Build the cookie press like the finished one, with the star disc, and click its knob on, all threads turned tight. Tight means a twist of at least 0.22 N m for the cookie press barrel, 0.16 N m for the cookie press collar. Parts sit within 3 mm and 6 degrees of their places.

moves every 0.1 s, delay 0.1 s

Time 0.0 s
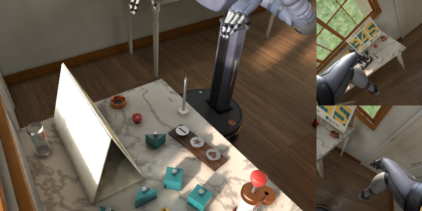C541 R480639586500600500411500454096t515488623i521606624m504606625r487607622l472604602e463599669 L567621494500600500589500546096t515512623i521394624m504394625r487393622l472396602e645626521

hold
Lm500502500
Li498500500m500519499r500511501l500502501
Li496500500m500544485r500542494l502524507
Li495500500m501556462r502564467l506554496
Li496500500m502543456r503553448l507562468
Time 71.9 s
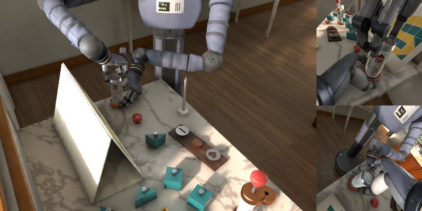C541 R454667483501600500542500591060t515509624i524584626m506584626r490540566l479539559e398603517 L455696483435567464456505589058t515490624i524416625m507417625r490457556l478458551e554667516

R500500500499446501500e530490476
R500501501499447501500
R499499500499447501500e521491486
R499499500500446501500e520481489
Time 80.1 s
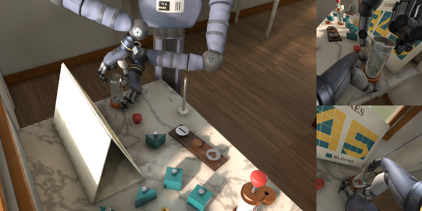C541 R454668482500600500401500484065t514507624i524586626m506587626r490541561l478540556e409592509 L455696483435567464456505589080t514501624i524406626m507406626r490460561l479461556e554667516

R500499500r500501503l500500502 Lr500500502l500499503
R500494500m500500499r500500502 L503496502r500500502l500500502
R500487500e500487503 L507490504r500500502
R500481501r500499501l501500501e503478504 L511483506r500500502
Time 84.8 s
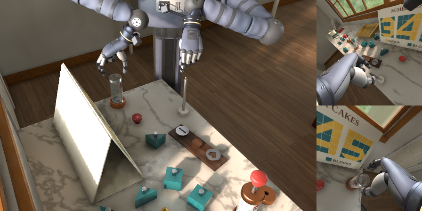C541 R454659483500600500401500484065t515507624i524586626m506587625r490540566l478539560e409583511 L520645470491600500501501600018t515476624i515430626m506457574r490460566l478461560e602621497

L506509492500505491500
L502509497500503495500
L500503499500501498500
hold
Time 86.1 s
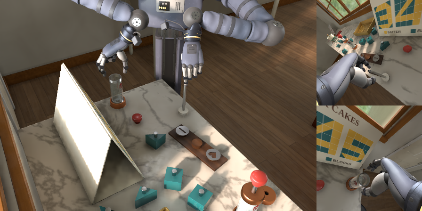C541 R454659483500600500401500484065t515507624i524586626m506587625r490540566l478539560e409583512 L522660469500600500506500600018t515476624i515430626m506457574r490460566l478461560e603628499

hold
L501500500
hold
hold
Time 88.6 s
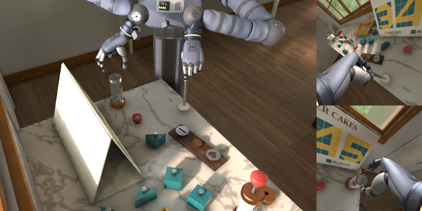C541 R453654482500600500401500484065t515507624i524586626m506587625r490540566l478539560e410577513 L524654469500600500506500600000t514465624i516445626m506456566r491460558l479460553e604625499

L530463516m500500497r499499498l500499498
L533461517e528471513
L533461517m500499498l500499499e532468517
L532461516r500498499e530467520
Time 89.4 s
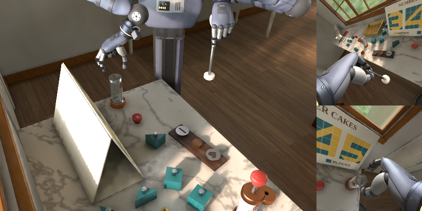C541 R454654483500600500401500484065t515507624i524586626m506587625r490540566l478539560e410577513 L548625481500600500506500600000t514465624i516445626m506455563r490457556l478458551e626603512

hold
hold
hold
hold
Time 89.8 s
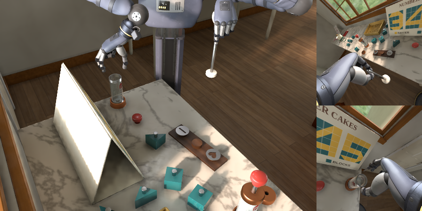C541 R453654482500600500401500484065t515507624i524586626m506587625r490540566l478539560e410576513 L548624481500600500506500600000t514465624i516445626m506455563r490457556l478458551e626602513

hold
B500500497
B500500488
B500500474
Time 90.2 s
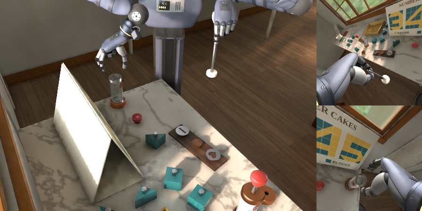C541 R453654483500600500401500485065t515507624i524586626m506587625r490540566l478539560e409576514 L547625481500600500507500600000t514465624i516445626m506455563r490457556l478458551e625603511

L498500500 B500500460
R497500501 B500500449
L497499500 B500500440
B500500432
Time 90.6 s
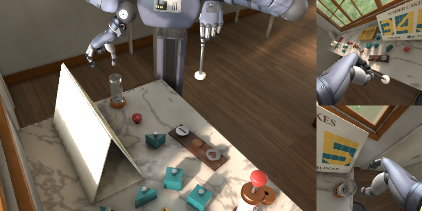C541 R437654493500600500400500499065t515507624i524586626m506587625r490540566l478539560e399576530 L531625477500600500521500598000t514465624i516445626m506455563r490457556l478458551e612603496

R500500501 B500500426
B500500424
R500500501500501500500 B500500424
B500500426
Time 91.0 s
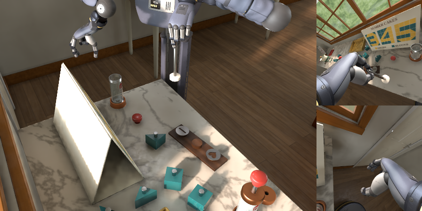C541 R417654512500600500402500522065t515507624i524586626m506587625r490540566l478539560e388576556 L505625475500600500543500590000t514465624i516445626m506455563r490457556l478458551e589602475

R500500500500500500500 B500500430
B500500438
Lt506473488 B500500447
B500500459
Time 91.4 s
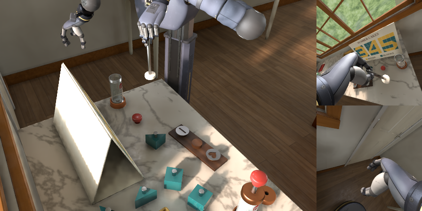C541 R404654531500600500408500540065t515507624i524586626m506587625r490540566l478539560e384576580 L483624479500600500559500581000t515465624i516445626m506455563r490457556l478458551e565602463

B500500471
R502499499 L502500500 B500500485
R502499498 L502500499
L502500499
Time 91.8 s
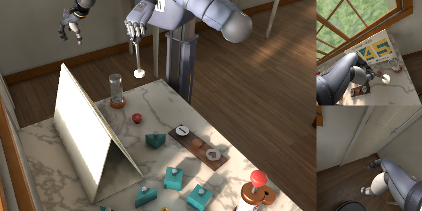C541 R401654537500600500411500545065t515507624i524586626m506587625r490540566l478539560e384576587 L477624481500600500563500577000t516465624i516445626m506455563r490457556l478458551e558603460

hold
hold
hold
R507504495497497501500t500496500i500505500m500504500 L491496501
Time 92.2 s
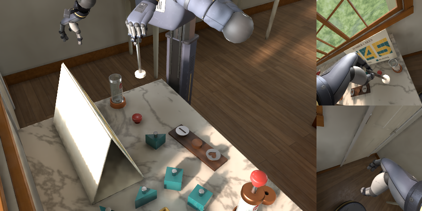C541 R401654537500600500411500545065t515507624i524586626m506587625r490540566l478539560e384576587 L477625481500600500563500577000t516465624i516445626m506455563r490457556l478458551e559603460

R516508488494494503500t500492500i500508500m500508500 L481493502e480490497
R523512483491492505500 L472492502e473484497
R526515480489491505500 L467494502t503474489i506529485e468486498
R527516479488490505500 L466496503
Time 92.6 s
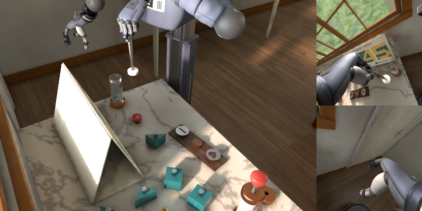C541 R410658530494599488406499535080t514500624i524594626m506594625r490540566l478539560e387578578 L467622481501600500563500577000t516465624i516445626m506455563r490457556l478458551e548598459

R527515480488489504500e505528476 L469498503
R527515479488489504500e494558483 L474500502
R528517478487490504500e496571484 L478500502
R528518478486490503500e503560484 L485500502
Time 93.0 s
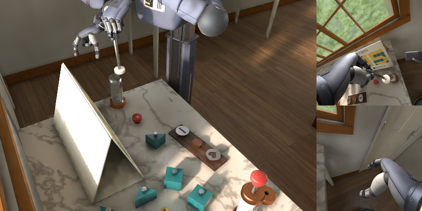C541 R421665520491595469402497520080t515499624i524594626m506594625r490540566l478539560e387598569 L455622482501600500563499577000t516465624i516445626m506455563r490457556l478458551e536597460

R529517478485489503500e508547486
R530516477485489502500e511539487
R531518477486489502500e514534486
R530518477486488501500e514531489
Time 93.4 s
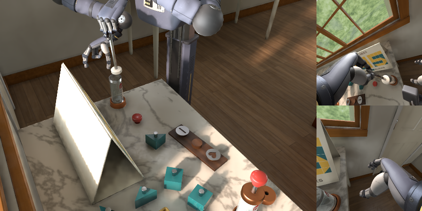C541 R434672509495586449400497505080t515499624i524594626m506594625r490540566l478539560e392616563 L454622483500600500563500577000t516465624i516445626m506455563r490457556l478458551e534596460

R528518477485488501500e514536494
R528519477485489500500e513538498
R528519477486489500500e514539501
R526523474488490499500e515542505
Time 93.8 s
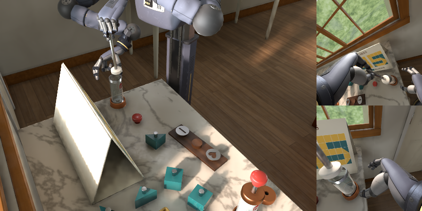C541 R447680498504573432401495489080t515499624i524594626m506594625r490540566l478539560e399631561 L453622483500600500563500577000t516465624i516445626m506455563r490457556l478458551e535596460

R521529472491492499500e517545509
R513530474494495500500e518542511
R506527479497498500500e516536512
R502521485e513526510
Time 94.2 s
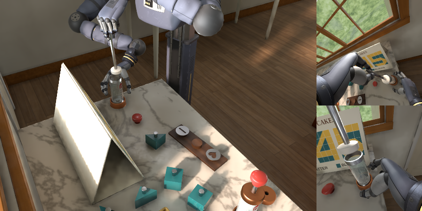C541 R454691487510567426402495482080t515499624i524594626m506594625r490540566l478539560e406649565 L453622483500600500563500577000t516465624i516445626m506455563r490457556l478458551e535596460

R500515490e509517507
R500509494e505508504
hold
hold
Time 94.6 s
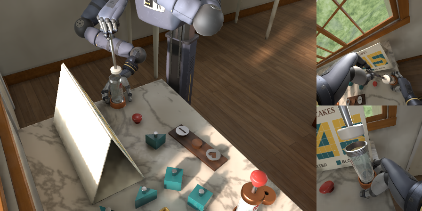C541 R454696484510567426402495482080t515499624i524594626m506594625r490540566l478539560e409654567 L453622483500600500563500577000t516465624i516445626m506455563r490457556l478458551e535596460

Lt502474489
Rt500502500m500498500
Rt500505500i500496499m500495500
Rm500495500
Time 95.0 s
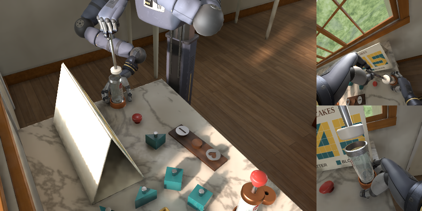C541 R454696484510567426402495482077t515501624i524593626m506593625r490540566l478539560e409654567 L453622483500600500563500577000t515465624i516445626m506455563r490457556l478458551e535596460

Rt500505500i500496500m500495500
Rt500505500i500494500m500495500
Rt500505500i500493500m500495500
Rt500505500i500495500m500495500
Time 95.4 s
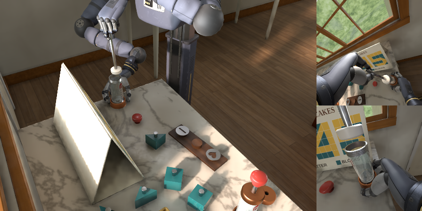C541 R454696484510567426402495482065t515507624i524586625m506587625r490540566l478539560e409653567 L453622483500600500563500577000t515465624i516445626m506455563r490457556l478458551e535596460

Rt500505500i500501500m500501500
Rt501506500i500496500m500497500
Rt501517499i499490500m500492499r500500498l501501498
Rt502527497i499484499m500485498r500500497
Rt502529496i499484499l501501497
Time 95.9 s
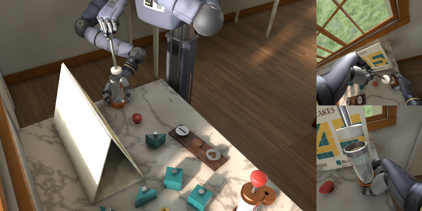C541 R454696484510567426402495482060t515510625i524584625m506584625r490540564l479540558e409653567 L453622483500600500563500577000t515465624i516445626m506455563r490457556l478458551e535596460

Rt502530495i499483498m500485497r500500497
Rr500500497l500500498
Rl500500498
Rr500500497l500500498
hold
Rr500501497l500501498
L501503500499500501500
L502509499498500503500
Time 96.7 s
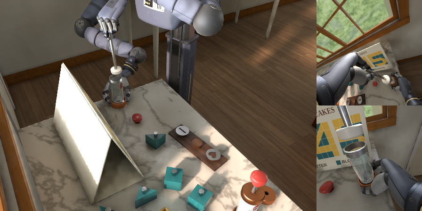C541 R454696484510567426402495482059t515510625i524584625m507584625r490540559l478541554e409653567 L453622483500600500563500577000t515465624i516445626m506455563r490457556l478458551e535597460

Rr500501498l500501498 L503511499497500503500
L502510500497500503500
L501509501
Rr499501499 L500508501499500501500
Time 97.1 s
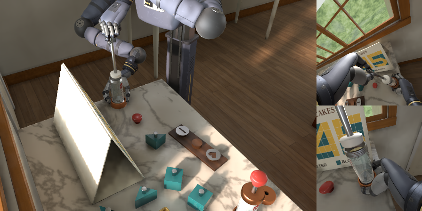C541 R454696484510567426402495482059t515510625i524584625m507584625r490541556l478542551e409653567 L454626482496600496563506577000t515465624i516445626m506455563r490457556l478458551e537600459

L500507500
L500507500
L501507500
hold
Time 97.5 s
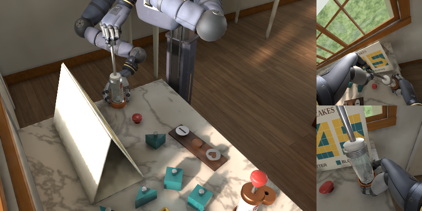C541 R454696484510567426402495482059t515510625i524584625m507584625r490542556l478542551e409653567 L454628482495600495563507577000t515465624i516445626m506455563r490457556l478458551e538601459

hold
L500504500
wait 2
L500513500
L500521500
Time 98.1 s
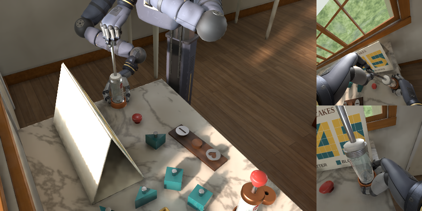C541 R454696484510567426402495482059t515510625i524584625m507584625r490542556l478542551e409654567 L454629482494600495563507577000t515465624i516445626m506455563r490457556l478458551e538602459

L501527500
L501530500
L501532499
L501532499e504513500
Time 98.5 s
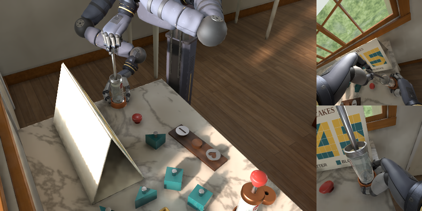C541 R454696484510567426402495482059t515510625i524584625m507584625r490542556l478542551e409654567 L454638482494600495563507577000t515464624i516445626m506455563r490457556l478458551e539607459

L501531500
L501531500
L500531500
L501531500
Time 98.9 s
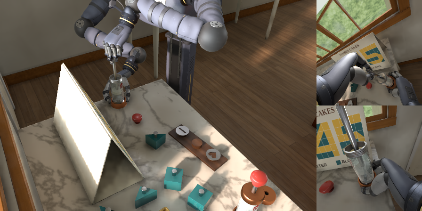C541 R454696484510567426402495482059t515510625i524584625m507584625r490542556l478542551e409654567 L454648482494600495563507577000t515464624i516445626m506455563r490457556l478458551e540612459

L501529500
L501526500
L501519500
hold
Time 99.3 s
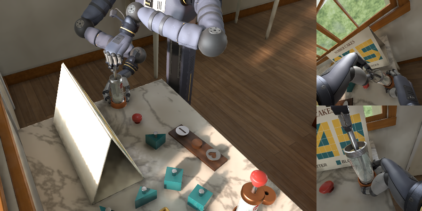C541 R454696484510567426402495482059t515510625i524584625m507584625r490542556l478542551e409654567 L454656482494600495563507577000t515464624i516445626m506455563r490457556l478458551e540616460

hold
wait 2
L501509499
L502512499
L502514499
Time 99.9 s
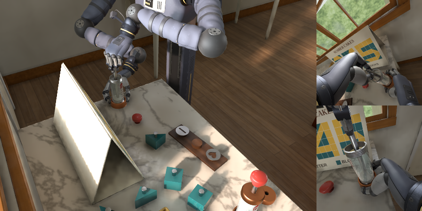C541 R454696484510567426402495482059t515510625i524584625m507584625r490542556l478542551e409654566 L454657482494600495563507577000t515464624i516445626m506455563r490457556l478458551e541616460

L502514499
hold
L501509499
hold
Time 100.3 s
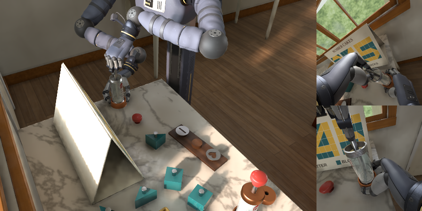C541 R454696484510567426402495482059t515510625i524584625m507584625r490542556l478542551e409654567 L454658482494600495563508577000t515465624i516445626m506455563r490457556l478458551e541617460

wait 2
Lt502486496i503516494
R499500499 Lt500499500i500500501
Lt500501500i500498500
L501507499t500503499i499498499
Lt500504500i499497499
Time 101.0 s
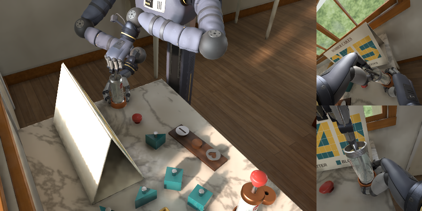C541 R454696484510567426402495482059t515510625i524584625m507584625r490542556l478542551e408654567 L454660482495600495563507577003t515466624i516443627m506455562r490457556l478458551e541618460

Lt500508500i499491499m500500502r500501502l500501501
Lt500512501i499484499m500503504r500503503l500501503
Lt500508500i499488499m500501507r500502506l500501503
Li500494500m500500504r500501504l501502506
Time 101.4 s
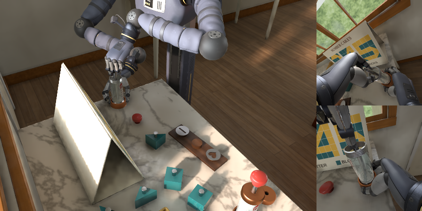C541 R454696484510567426402495482059t515510625i524584625m507584625r490542556l478542551e408654567 L454661482495600496563506577017t515476624i515431625m506457565r490459558l478459553e541618460

Lm500500506l500500503
Lm500500505r500499504l500500503
Lm500500505l500500502
L500495500
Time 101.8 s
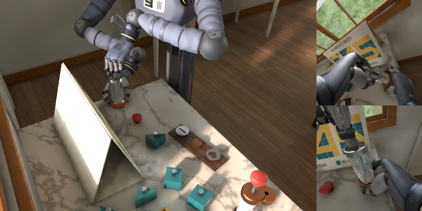C541 R454696484510567426402495482059t515510625i524584625m507584625r490542556l478542551e408654567 L454661482495600496563506577020t515478624i515428625m506457572r490459563l478460557e541618460

L500487500r500500502e499490499
L500479500r500501501l501500501e499484498
L500473501r500501501e498483498
L500472501e497486499
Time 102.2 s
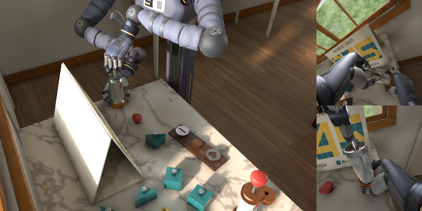C541 R454696484510567426402495482059t515510625i524584625m507584625r490542556l478542551e408654567 L454654482495600495563507577020t515478624i515428625m506457574r490459566l479461559e541613459

L500474500
L500481500
hold
L500498500
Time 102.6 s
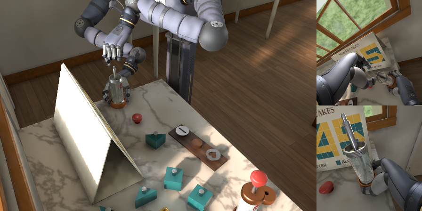C541 R454696484510567426402495482059t515510625i524584625m507584625r490542556l478542551e409653567 L454645482495600496563507577020t515478624i515428625m506457574r490460566l479461559e540609459

hold
hold
Lt500501500i500499500m500500501
Lt500508502i501490502m499499512
Lt500520502i503479502m499489532
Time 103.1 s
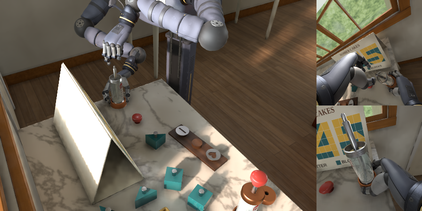C541 R454696484510567426402495482059t515510625i524584625m507584625r490542556l478542551e409653567 L454645482495600496563506577023t514480624i515426626m506457576r490460566l479461559e540609459

Lt501529500i507471499m498461547
Lt501526497i506477497m500439538
Li505486497m501453519
Lm502472503
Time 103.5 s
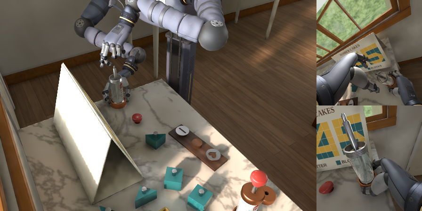C541 R454696484510567426402495482059t515510625i524584625m507584625r490542556l478542551e409653567 L454645482495600496563506577094t515509624i522396625m505404626r490460566l479461559e540609459

Lm501490499
Lt500501500
Lm500497500
hold
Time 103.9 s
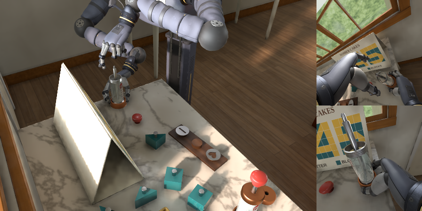C541 R454696484510567426402495482059t515510625i524584625m507584625r490542556l478542551e409653567 L454645482495600496563506577096t515512623i523394624m506394625r490460566l479461559e540609459

hold
hold
L509503492500498500500t500491501i500508501m500509500
L520506483500496500500i500512501m500512500
L530509475500493500500t500492501i500512501m500512500
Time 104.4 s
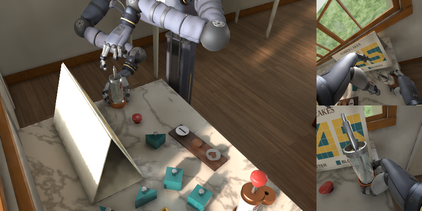C541 R453696484510567426402495482059t515510625i524584625m507584625r490542556l478542551e409653567 L458646478496600495561506579089t515505624i523402626m506401625r490460566l479461559e545610459

L535511470501492499500t500494500i501504500m500505500
L538512467501492499500t500495501i500501500
L539513466500491500500t500486501i500505500m500505500r500500498l500500499e548500511
L539512466500491500500t500494500i500502500m500503500r499500500l500501500
